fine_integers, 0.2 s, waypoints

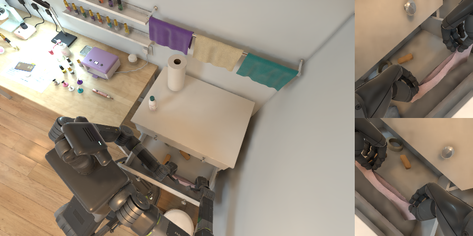R 345 -372 106, -27 -1 -96, 84 49 -24, 1, tips 17 41 123, 21 58 125, 3 57 125, -12 52 122, -28 54 110. L 289 -204 106, -22 -16 -96, -96 -11 24, 0, tips 17 -44 122, 22 -59 126, 4 -56 125, -12 -51 122, -28 -53 109. Base. Camera 148 -302 1397, 33 25 -91, 69 -73 5
34461,-37244,10590,-14690,-25090,2127,149,1687,4123,12279,2135,5846,12547,307,5698,12454,-1219,5159,12194,-2774,5401,10955,28927,-20437,10563,21565,-18973,-912,0,1742,-4426,12226,2154,-5852,12582,398,-5599,12480,-1240,-5082,12181,-2764,-5325,10932,0,0,0

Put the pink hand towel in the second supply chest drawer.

34800,-37122,10062,-14647,-25023,2158,0,1874,6487,11147,2039,4255,11937,394,4959,12117,-1220,5197,12195,-2761,5472,10955,29277,-20300,10020,21558,-18972,-916,0,1887,-6591,11139,2021,-4153,11865,457,-4951,12160,-1241,-5120,12182,-2756,-5322,10933,9,-3,1
